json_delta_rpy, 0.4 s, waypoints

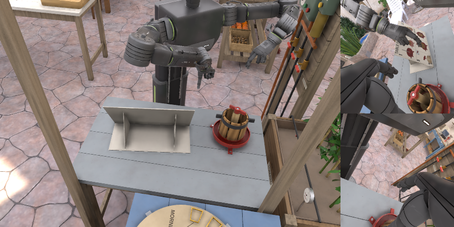R 259 -52 1083, 5 -3 -100, -50 86 -5, 81, tips 13 -11 103, 20 89 104, 5 89 105, -8 33 55, -18 33 50. L 362 165 1178, 0 0 -100, 7 100 0, 81, tips 13 10 103, 20 -89 104, 6 -90 106, -8 -34 56, -18 -33 50. Base. Camera 1026 -733 1837, -60 40 -69, 52 85 3

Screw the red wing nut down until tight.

{"done": true}
